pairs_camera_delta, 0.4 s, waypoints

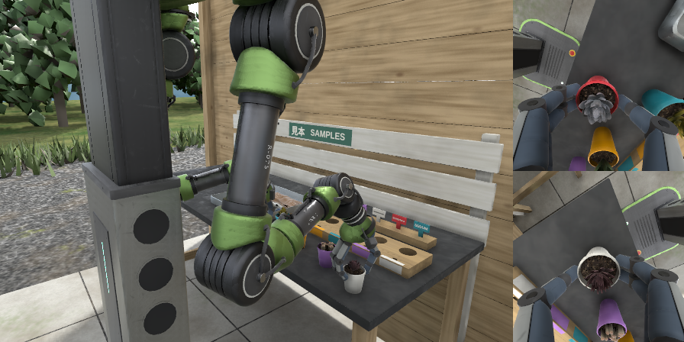R 252 257 855, 1 97 25, -97 7 -23, 49, tips 0 -34 145, 12 32 146, -12 32 147. L 23 187 1137, 0 97 25, 55 -21 81, 48, tips 0 33 145, 12 -33 146, -12 -33 146. Base. Camera 1320, -1 -97 -25

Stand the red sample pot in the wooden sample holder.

R: position x=+1 y=-19 z=-4 grip=-15 thumb thumb_x=+0 thumb_y=+6 thumb_z=-1 index index_x=+0 index_y=-6 index_z=-1 middle middle_x=+0 middle_y=-6 middle_z=-1 | L: position x=+0 y=-23 z=-5 rotation rx=+0.1 ry=+0.1 rz=-0.4 grip=-15 thumb thumb_x=+0 thumb_y=-6 thumb_z=-1 index index_x=+0 index_y=+5 index_z=-1 middle middle_x=+0 middle_y=+5 middle_z=-1 | base forward=+0 left=+0 turn_left=+0.0
